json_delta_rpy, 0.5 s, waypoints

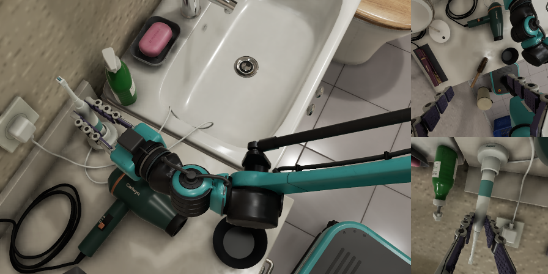R 848 162 144, 98 0 -18, 0 100 1, 24. L 496 344 325, 0 0 -100, 0 -100 0, 116. Camera 483 253 827, 23 -26 -94, -78 -62 -2

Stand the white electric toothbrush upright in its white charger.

{"right": {"position": {"x": -0.9, "y": 0.0, "z": -12.0}, "grip": 0.00}, "left": {"position": {"x": -0.1, "y": 0.0, "z": 0.0}, "rotation": {"roll": 0.1, "pitch": 0.0, "yaw": 0.0}}}
